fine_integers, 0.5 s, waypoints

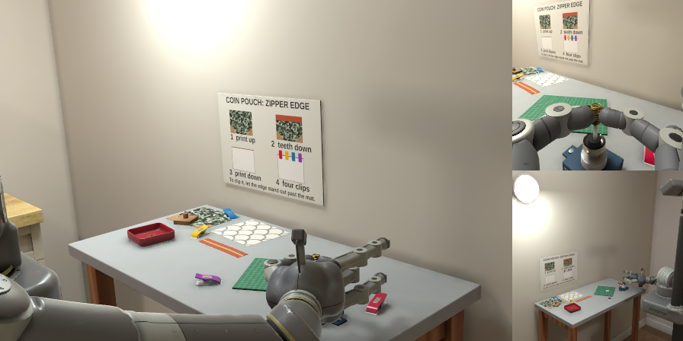R 538 -205 96, 82 57 0, 57 -82 0, 4, tips 0 -16 158, 30 104 172, 0 11 161, -30 100 174. Base. Camera -153 -856 476, 64 73 -23, 74 -67 -6
53769,-20541,9605,-18716,-5862,-18714,434,0,-1630,15833,3034,10437,17217,0,1134,16060,-3034,9995,17360,0,0,0

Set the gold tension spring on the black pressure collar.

53788,-20511,9143,-18717,-5855,-18707,0,0,-1291,15679,3034,10406,17235,0,534,15660,-3034,9987,17367,-16,-1,0
